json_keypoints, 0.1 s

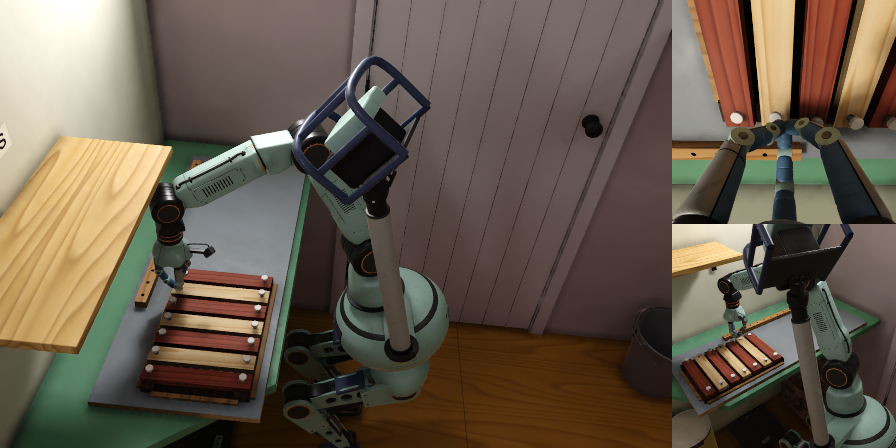R 464 131 85, 0 0 -100, 58 82 0, 0, tips 0 -5 147, 6 4 146, -5 4 147. Base. Camera 182 1256 1262, -7 -76 -65, -100 3 6
{"arm": {"points": [463.5, 131.0, 204.8, 457.8, 123.3, 84.8, 469.3, 139.6, 84.8], "thumb": [0.0, -4.8, 146.7], "index": [6.1, 4.4, 146.5], "middle": [-5.4, 4.5, 147.3]}, "base": [0.0, 0.0, 0.000]}

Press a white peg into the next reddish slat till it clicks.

{"arm": {"points": [466.9, 158.8, 211.8, 458.3, 147.7, 91.8, 474.5, 170.7, 91.8], "thumb": [0.0, 9.3, 139.1], "index": [-10.5, -5.9, 135.4], "middle": [11.5, -6.9, 135.4]}, "base": [0.1, 0.0, 0.000]}
